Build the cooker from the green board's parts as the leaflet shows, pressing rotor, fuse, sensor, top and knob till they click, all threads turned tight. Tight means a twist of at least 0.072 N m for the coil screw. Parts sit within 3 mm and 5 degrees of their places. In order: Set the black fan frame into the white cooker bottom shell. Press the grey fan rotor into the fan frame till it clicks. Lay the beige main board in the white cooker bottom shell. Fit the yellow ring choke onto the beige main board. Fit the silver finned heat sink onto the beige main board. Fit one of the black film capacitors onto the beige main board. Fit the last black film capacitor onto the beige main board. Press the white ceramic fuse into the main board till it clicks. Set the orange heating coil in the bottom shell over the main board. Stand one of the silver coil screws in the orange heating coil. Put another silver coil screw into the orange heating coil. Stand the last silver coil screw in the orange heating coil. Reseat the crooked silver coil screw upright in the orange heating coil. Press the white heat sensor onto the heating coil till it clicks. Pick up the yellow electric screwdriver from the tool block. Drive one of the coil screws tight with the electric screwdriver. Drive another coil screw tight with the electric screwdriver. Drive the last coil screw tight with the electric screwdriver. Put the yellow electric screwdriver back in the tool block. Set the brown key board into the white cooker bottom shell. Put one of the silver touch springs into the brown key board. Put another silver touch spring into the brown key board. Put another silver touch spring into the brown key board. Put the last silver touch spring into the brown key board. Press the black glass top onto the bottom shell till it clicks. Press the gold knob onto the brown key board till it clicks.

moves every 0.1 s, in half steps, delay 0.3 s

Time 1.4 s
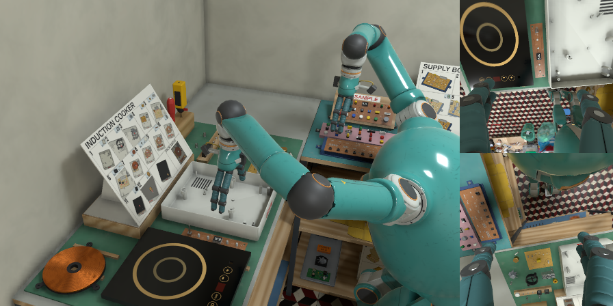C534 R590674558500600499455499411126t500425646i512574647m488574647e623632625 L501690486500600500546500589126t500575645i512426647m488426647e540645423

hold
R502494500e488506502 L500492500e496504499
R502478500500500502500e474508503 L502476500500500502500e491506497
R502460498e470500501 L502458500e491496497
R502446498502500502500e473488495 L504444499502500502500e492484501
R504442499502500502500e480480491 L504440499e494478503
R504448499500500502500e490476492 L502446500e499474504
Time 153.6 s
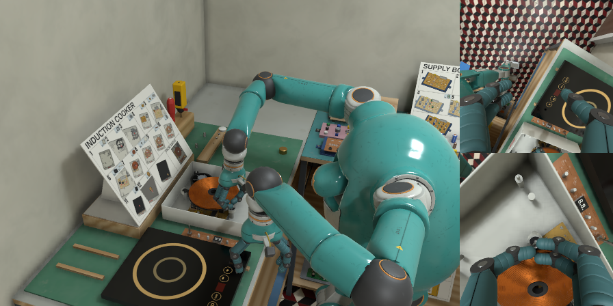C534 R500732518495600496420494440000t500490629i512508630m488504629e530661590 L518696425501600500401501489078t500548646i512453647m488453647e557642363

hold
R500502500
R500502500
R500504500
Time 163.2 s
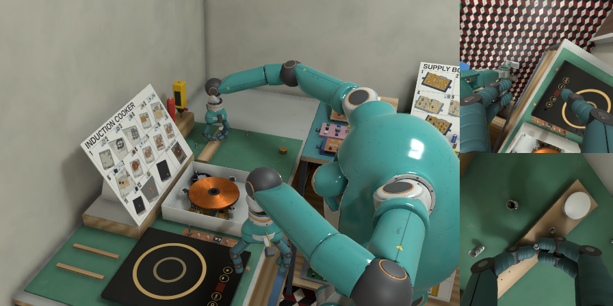C534 R488742634504600502589495545001t500490630i512509631m488508631e557663619 L518696425501600500401501489078t500548646i512453647m488453647e558642363

hold
Ri500495498m500497499
hold
R500500500
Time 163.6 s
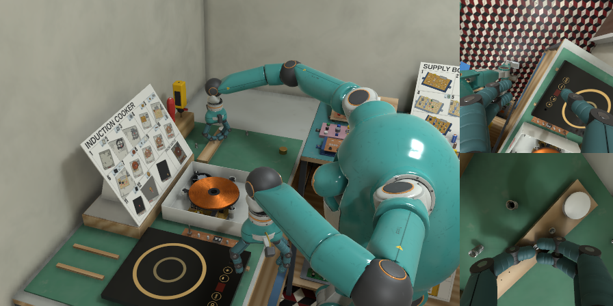C534 R488742634504600502589495545000t500490629i512509631m488507630e557663619 L518696425501600500401501489078t500548646i512453647m488453647e557642363

R500498500t500503499
R500496500i500495498
R500494500
Rt500502499i500497498m500501500
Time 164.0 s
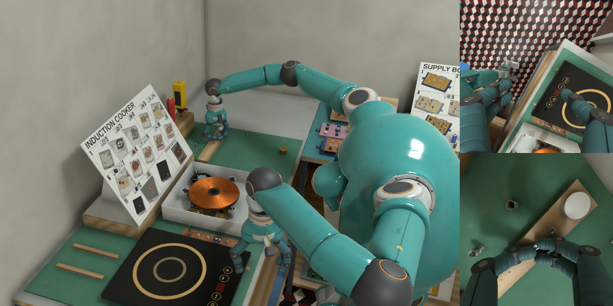C534 R488742634504600502589495545000t500491628i512508630m488504629e557663619 L518696425501600500401501489078t500548646i512453647m488453647e558642363

hold
hold
R500494500
R500488500t500502499i500496498
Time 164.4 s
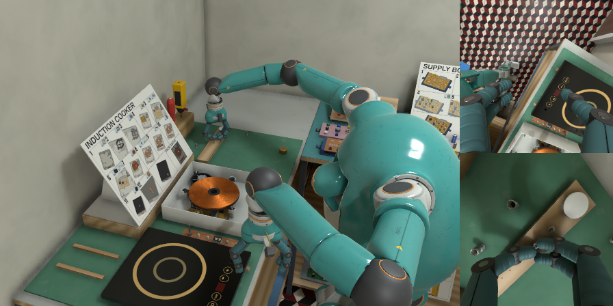C534 R488741634504600502589495545000t500491629i512508631m488504629e557662619 L518696425501600500401501489078t500548646i512453647m488453647e557642363

R500482500
R500476500
R498456496
R496442486502504499500
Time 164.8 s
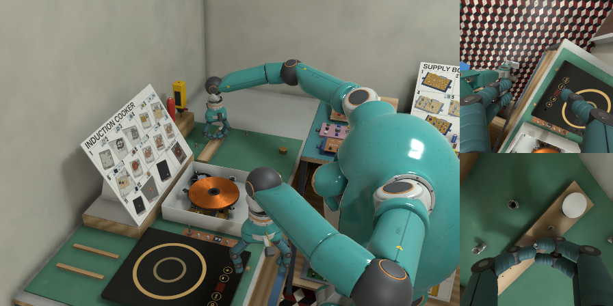C534 R488740634504600502589495545000t500491629i512509631m488505629e557662619 L518696425501600500401501489078t500548646i512453647m488453647e558642363

R491448454502520499500
R486468419500536500500
R482484401498544501500
R484492396498544501500
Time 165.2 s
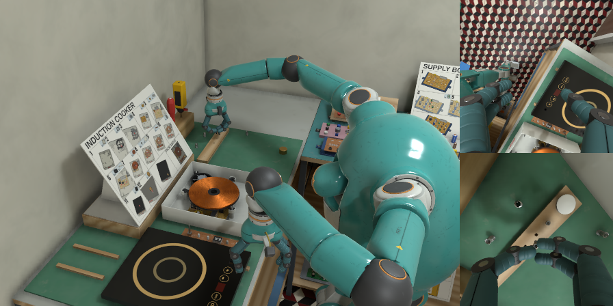C534 R488730632504600503591495542000t500491629i512509631m488505629e558656620 L518696425501600500401501489078t500548646i512453647m488453647e558642363

R491496395499544498500
R498498397499544498500
R504498396498544501500e484490487
R510498396498542501500e486488488
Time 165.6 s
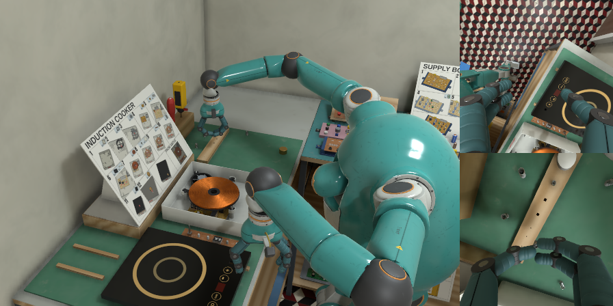C534 R485727613505600501599495516000t500491629i512509631m488505629e556655618 L518696425501600500401501489078t500548646i512453647m488453647e557642363

R518496397499540498500
R523500399499538498500
R527496400498538501500
R530496401497538499500
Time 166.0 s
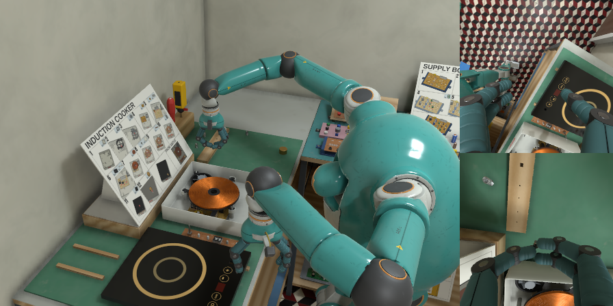C534 R486726588505600500598495481000t500491629i512509631m488505629e552653615 L518696425501600500401501489078t500548646i512453647m488453647e557642363

R531498404497538499500
R533500413499536498500
R528502427499530498500
R522506445500522500500e483496485
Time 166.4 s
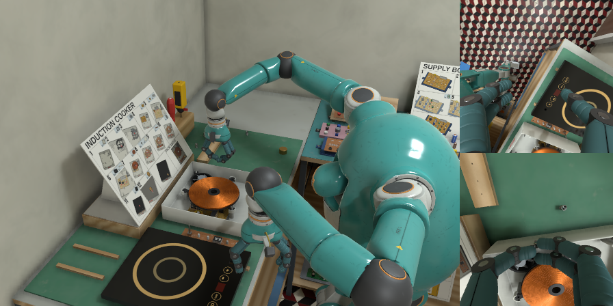C534 R491725569505600499591495458000t500491629i512509631m488505629e549652613 L518696425501600500401501489078t500548646i512453647m488453647e557642363

R514512466e489498489
R506516484
R501512493497500499500
R501510497
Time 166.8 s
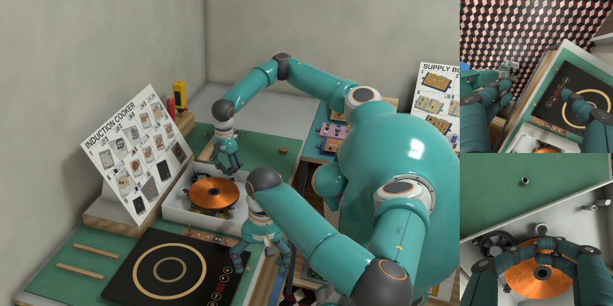C534 R498726552504600498579495439000t500491629i512509631m488505629e545652608 L518696425501600500401501489078t500548646i512453647m488453647e557643363

R500504500
hold
hold
hold
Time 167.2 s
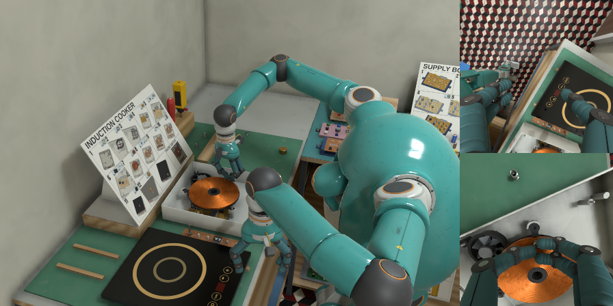C534 R498728551505600497578494438000t500491629i512509631m488505629e544653608 L518696425501600500401501489078t500548646i512453647m488453647e557642363

hold
R501500502
R504500505
R506502508
R506502508
R506504508
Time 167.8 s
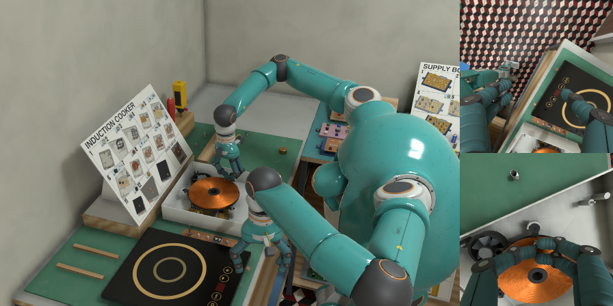C534 R499729551505600497578494438000t500491629i512509631m488505629e544653608 L518696425501600500401501489078t500548646i512453647m488453647e558642363

R508504510
R508504510
R506504508
R505506507
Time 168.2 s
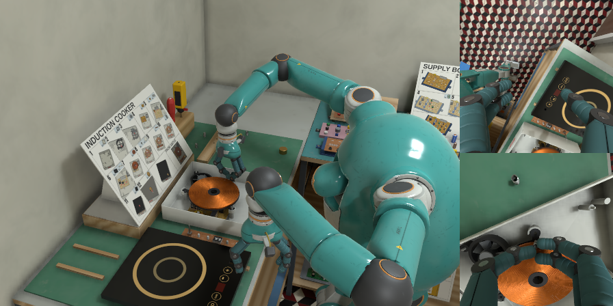C534 R500729553505600497579494438000t500491629i512509631m488505629e546653610 L518696425501600500401501489078t500548646i512453647m488453647e558642363

R504506505
hold
R500504500
R500504500
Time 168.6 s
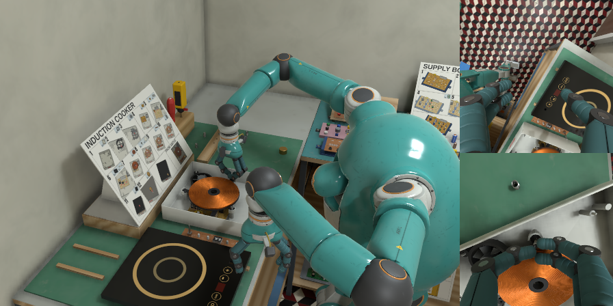C534 R501730555505600497579494438000t500491629i512509631m488505629e547653611 L518696425501600500401501489078t500548646i512453647m488453647e558642363

R500504500
R500502500
R500502500
R500502500
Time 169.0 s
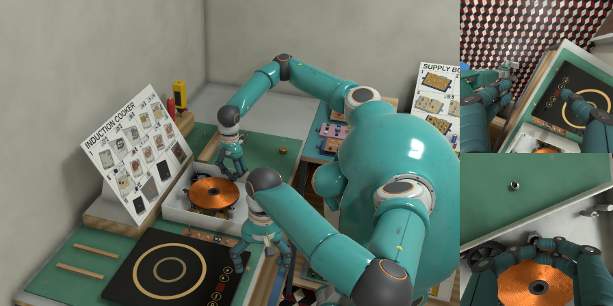C534 R501731555505600497579494438000t500491629i512509631m488505629e547654611 L518696425501600500401501489078t500548646i512453647m488453647e558642363

R500504500i500495497
hold
R500502500
R500502500
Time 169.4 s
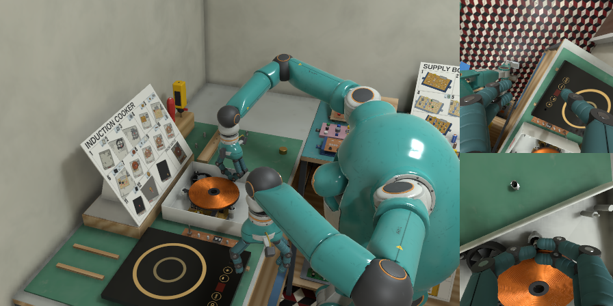C534 R501732555505600497578494438000t500491629i512509631m488505629e547654611 L518696425501600500401501489078t500548646i512453647m488453647e558642363

R500504500
hold
R500500500
hold
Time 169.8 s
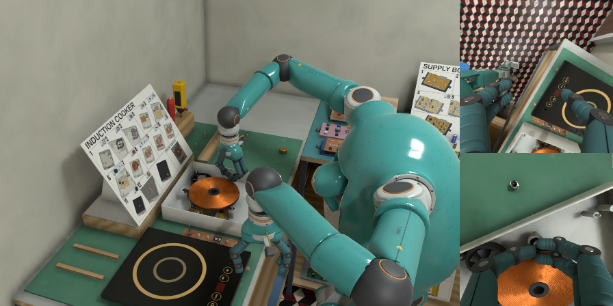C534 R501732555505600497578494438000t500491629i512508630m488505629e547654611 L518696425501600500401501489078t500548646i512453647m488453647e558642363

hold
hold
hold
hold
